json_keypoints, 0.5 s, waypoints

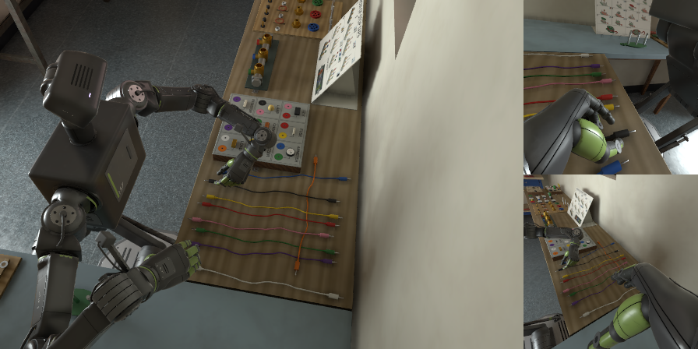R 323 -280 378, -31 38 -87, 77 64 1, 96, tips 15 -12 123, 21 106 124, 4 106 125, -13 107 122, -28 104 102. L 316 189 35, -71 0 -71, 0 100 0, 14, tips 15 -26 124, 15 -67 125, 6 -44 74, -10 -40 66, -21 -39 60. Base. Camera 578 -639 1247, -8 58 -81, 99 16 2
{"right": {"points": [360.6, -325.8, 481.8, 278.5, -316.7, 377.2, 367.7, -242.6, 377.9], "thumb": [14.9, -12.1, 123.1], "index": [21.1, 105.7, 124.2], "middle": [4.0, 106.3, 125.3], "ring": [-12.5, 106.7, 121.6], "little": [-28.1, 104.4, 102.2]}, "left": {"points": [401.4, 189.0, 119.3, 316.2, 205.5, 34.7, 316.3, 171.8, 34.7], "thumb": [14.8, -26.4, 124.3], "index": [15.4, -66.6, 125.0], "middle": [6.3, -43.6, 74.1], "ring": [-10.0, -40.4, 66.2], "little": [-21.1, -39.0, 59.9]}, "base": [0.0, 0.0, 0.000]}

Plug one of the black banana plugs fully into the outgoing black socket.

{"right": {"points": [360.6, -325.6, 481.7, 278.4, -316.5, 377.2, 367.6, -242.4, 377.9], "thumb": [14.9, -12.0, 123.1]}, "left": {"points": [401.9, 188.4, 116.3, 316.6, 206.3, 32.1, 316.4, 172.6, 31.9], "thumb": [15.5, -26.3, 124.3], "index": [15.2, -67.0, 125.0], "little": [-21.6, -39.0, 60.1]}, "base": [0.0, 0.1, 0.000]}
